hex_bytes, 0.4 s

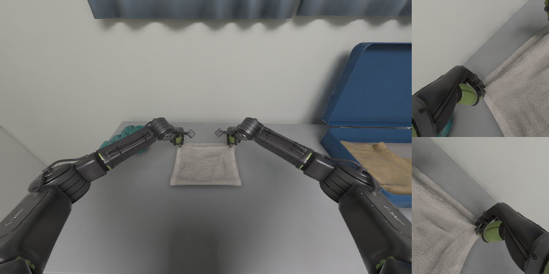R 122 522 521, -1 100 5, -11 -5 99, 0, tips 16 42 124, 21 58 126, 3 56 125, -13 50 122, -28 52 109. L -127 523 519, -1 100 5, -15 4 -99, 0, tips 16 -44 122, 20 -58 126, 4 -56 125, -12 -51 122, -27 -53 109. Base. Head 0 42. Camera 1342, 0 67 74, 100 0 0

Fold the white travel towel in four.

7F08C08747E681781EFFF8008008008008008008008008008008008008008008007E77418707F18037F1FE9800800800800800800800800800800800800800800800800800800800800
